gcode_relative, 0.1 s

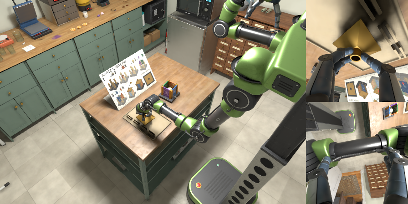R 275 -202 1552, 0 0 -100, 100 0 0, 126, tips 0 -75 146, 12 74 147, -12 74 147. L 628 285 910, 21 -27 -94, 68 73 -5, 17, tips 0 17 144, 12 -17 146, -12 -18 146. Base. Camera -106 806 2025, 52 -42 -74, -66 -75 -3

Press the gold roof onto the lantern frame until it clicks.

T2 G91 G1 X-0.2 Y-0.1 Z1.4 A0.0 B0.0 C0.0 S1.9
